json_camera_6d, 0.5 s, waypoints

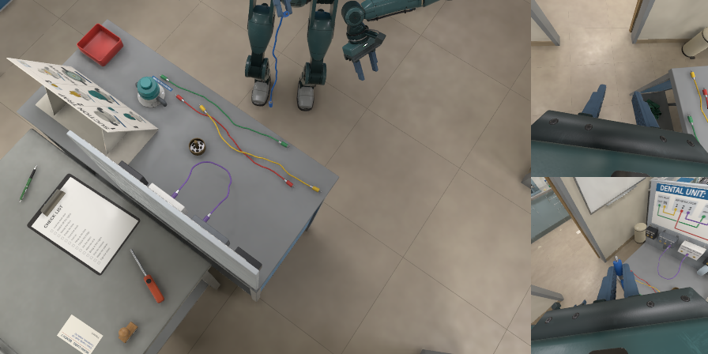R 46 -413 1172, 23 93 28, -96 27 -11, 13. L 336 -345 1549, 35 71 61, -81 56 -18, 47. Base. Camera 2431, 2 -30 -95
{"right": {"position": [0.046, -0.413, 1.172], "rotation": [0.179, 0.237, -0.955, -0.956, 0.273, -0.112], "gripper": 0.013}, "left": {"position": [0.336, -0.345, 1.549], "rotation": [0.469, 0.429, -0.772, -0.810, 0.558, -0.182], "gripper": 0.047}, "base": [0.000, 0.000, 0.000]}

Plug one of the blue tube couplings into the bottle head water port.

{"right": {"position": [0.063, -0.343, 1.139], "rotation": [0.175, 0.097, -0.980, -0.933, 0.334, -0.134], "gripper": 0.000}, "left": {"position": [0.336, -0.345, 1.549], "rotation": [0.469, 0.430, -0.772, -0.810, 0.558, -0.182], "gripper": 0.047}, "base": [0.000, 0.000, 0.000]}
